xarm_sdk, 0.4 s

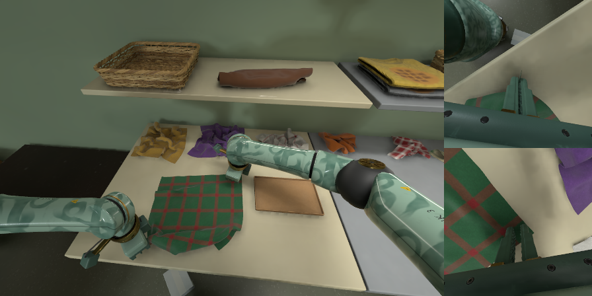R 538 -8 837, 23 0 -97, 93 -30 22, 11. L 267 256 839, 1 0 -100, 71 71 1, 2. Base. Head 6 46. Camera 134 8 1406, 69 7 -72, 10 -100 0
right.set_servo_cartesian([537.8, -8.5, 836.8, 167.1, -4.3, 73.1])
right.set_gripper_position(82)
left.set_servo_cartesian([266.6, 256.5, 839.2, 179.7, 0.2, 135.1])
left.set_gripper_position(17)
base.move(0.0, 0.0, 0.0)
head.move(5.6, 45.8)

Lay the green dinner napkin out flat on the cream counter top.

right.set_servo_cartesian([532.0, -9.8, 854.6, 168.2, -4.5, 70.4])
right.set_gripper_position(155)
left.set_servo_cartesian([267.4, 256.4, 838.9, 179.7, 0.2, 135.1])
left.set_gripper_position(39)
